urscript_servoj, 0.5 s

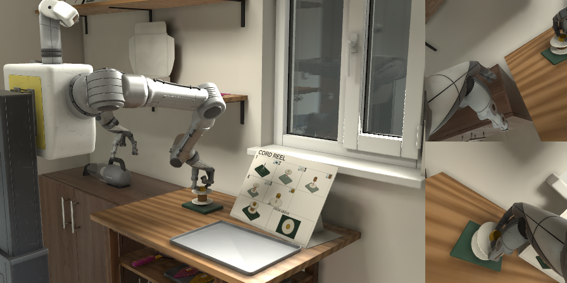R joints 82 24 -117 87 38 -55 122, 694 -15 86, -1 2 -100, 99 -15 -1, 15, tips 16 27 122, 18 71 124, 7 46 78, -11 43 69. L joints 67 79 -81 127 -137 64 -95, 517 287 219, 0 0 -100, -99 -12 0, 104, tips 9 11 133, 26 -112 135, 7 -113 135, -11 -43 71. Torso joints 879. Base. Camera -704 -1446 673, 70 69 -19, 70 -72 -1
servoj([1.4299, 0.4176, -2.0414, 1.5124, 0.6708, -0.9620, 2.1352]) # right
rq_move(217) # right
set_thumb([0.016, 0.027, 0.122]) # right
set_index([0.018, 0.071, 0.124]) # right
set_middle([0.007, 0.046, 0.078]) # right
set_ring([-0.011, 0.043, 0.069]) # right
servoj([1.1663, 1.3737, -1.4107, 2.2092, -2.3913, 1.1148, -1.6559]) # left
rq_move(0) # left
set_thumb([0.009, 0.011, 0.133]) # left
set_index([0.026, -0.112, 0.135]) # left
set_middle([0.007, -0.113, 0.135]) # left
set_ring([-0.011, -0.043, 0.071]) # left
set_torso([0.879])
set_base([0.000, 0.000, 0.0000])

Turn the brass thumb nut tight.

servoj([1.4259, 0.4089, -2.0292, 1.5062, 0.6940, -0.9932, 2.1537]) # right
rq_move(255) # right
set_thumb([0.017, 0.039, 0.119]) # right
set_index([0.020, 0.060, 0.119]) # right
set_middle([0.007, 0.047, 0.076]) # right
set_ring([-0.011, 0.043, 0.068]) # right
set_middle([0.007, -0.112, 0.135]) # left
set_base([0.000, 0.000, -0.0002])
